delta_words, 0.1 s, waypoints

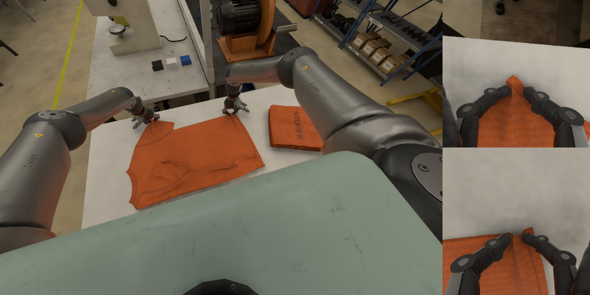R 62 721 592, 1 99 10, 96 -4 29, 14, tips 0 -16 144, 23 102 130, 0 15 146, -23 102 129. L -416 721 538, -10 94 34, 96 -1 29, 15, tips 0 18 144, 23 -100 132, 0 -15 146, -23 -103 129. Base. Camera 740, 0 90 44, 100 0 0

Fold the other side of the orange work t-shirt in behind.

R left 4 down 2 near 2 tipaway 0 close 10t500505501i500502499m500494501r500501500 L left 1 down 2 tipaway 0 close 11t500496501i500497497m500507500r500500501 B500500500
